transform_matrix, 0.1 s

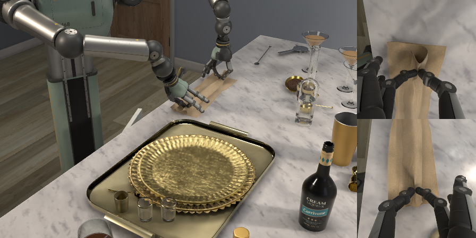R 446 322 29, -12 50 -86, 81 55 21, 0, tips 0 -13 146, 23 86 142, 0 5 148, -23 77 145. L 276 594 28, 1 -1 -100, 85 53 0, 0, tips 0 12 143, 23 -78 145, 0 -5 142, -23 -78 145. Camera 1801 -417 861, -77 40 -50, 46 89 0
right matrix: -0.574 0.810 -0.119 0.446 0.668 0.547 0.504 0.322 0.474 0.210 -0.855 0.029; gripper: 0.000; thumb: 0.000 -0.013 0.146; index: 0.023 0.086 0.142; middle: 0.000 0.005 0.148; ring: -0.023 0.077 0.145
left matrix: -0.532 0.847 0.008 0.276 0.847 0.532 -0.006 0.594 -0.009 0.004 -1.000 0.028; gripper: 0.000; thumb: 0.000 0.012 0.143; index: 0.023 -0.078 0.145; middle: 0.000 -0.005 0.142; ring: -0.023 -0.078 0.145

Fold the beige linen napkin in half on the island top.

right matrix: -0.572 0.811 -0.121 0.445 0.672 0.548 0.498 0.321 0.471 0.204 -0.858 0.033; thumb: 0.000 0.001 0.140; index: 0.023 0.088 0.140; middle: 0.000 -0.014 0.138
left matrix: -0.532 0.847 0.007 0.274 0.847 0.532 -0.006 0.593 -0.009 0.002 -1.000 0.032; thumb: 0.000 -0.006 0.134; index: 0.023 -0.077 0.146; middle: 0.000 0.017 0.130; ring: -0.023 -0.077 0.145
